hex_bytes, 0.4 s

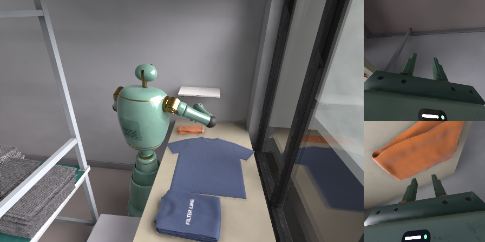R 118 962 1828, -14 86 49, -96 -23 13, 37. L -295 1064 1849, 13 95 28, -90 0 44, 39. Base. Camera 1877, 0 47 88, 100 -1 0

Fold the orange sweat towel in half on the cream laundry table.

8A6B968B49F68076F5A96800800800800800800A45800800800
